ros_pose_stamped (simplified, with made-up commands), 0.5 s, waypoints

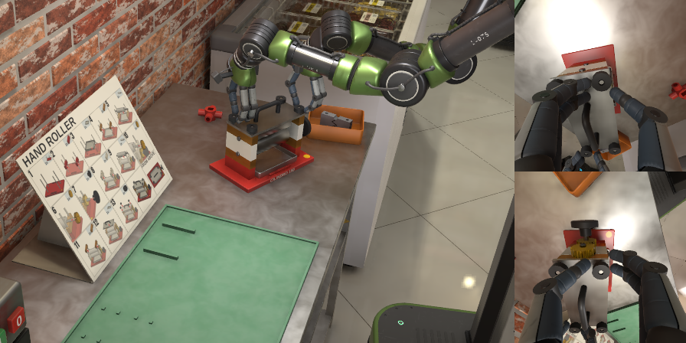R 543 -97 1010, 0 0 -100, -82 57 0, 27, tips 0 -23 146, 12 21 147, -12 22 147. L 699 -3 1010, 0 0 -100, 57 -82 0, 26, tips 0 22 146, 12 -21 146, -12 -21 147. Base. Camera 533 1581 1859, 6 -84 -54, -99 -11 7
right_pose: {position: {x: 0.5431, y: -0.0973, z: 1.0097}, orientation: {x: 0.463, y: -0.887, z: -0.001, w: 0.000}}
right_gripper: {position: 0.0268}
right_thumb: {thumb_x: 0.0000, thumb_y: -0.0226, thumb_z: 0.1457}
right_index: {index_x: 0.0115, index_y: 0.0211, index_z: 0.1467}
right_middle: {middle_x: -0.0115, middle_y: 0.0215, middle_z: 0.1466}
left_pose: {position: {x: 0.6986, y: -0.0026, z: 1.0099}, orientation: {x: -0.954, y: -0.301, z: -0.001, w: 0.001}}
left_gripper: {position: 0.0265}
left_thumb: {thumb_x: 0.0000, thumb_y: 0.0225, thumb_z: 0.1455}
left_index: {index_x: 0.0115, index_y: -0.0213, index_z: 0.1464}
left_middle: {middle_x: -0.0115, middle_y: -0.0209, middle_z: 0.1467}
base: {forward: 0.0000, left: 0.0000, turn_left: 0.000}

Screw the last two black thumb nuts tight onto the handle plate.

right_pose: {position: {x: 0.5511, y: -0.0868, z: 1.0104}, orientation: {x: 0.644, y: -0.765, z: -0.001, w: 0.001}}
right_gripper: {position: 0.0069}
right_thumb: {thumb_x: 0.0000, thumb_y: -0.0184, thumb_z: 0.1452}
right_index: {index_x: 0.0115, index_y: 0.0172, index_z: 0.1468}
right_middle: {middle_x: -0.0115, middle_y: 0.0181, middle_z: 0.1466}
left_pose: {position: {x: 0.7106, y: 0.0046, z: 1.0104}, orientation: {x: -0.868, y: -0.497, z: 0.000, w: 0.002}}
left_gripper: {position: 0.0070}
left_thumb: {thumb_x: 0.0000, thumb_y: 0.0220, thumb_z: 0.1455}
left_index: {index_x: 0.0115, index_y: -0.0141, index_z: 0.1465}
left_middle: {middle_x: -0.0115, middle_y: -0.0148, middle_z: 0.1468}
base: {forward: -0.0009, left: -0.0003, turn_left: -0.001}
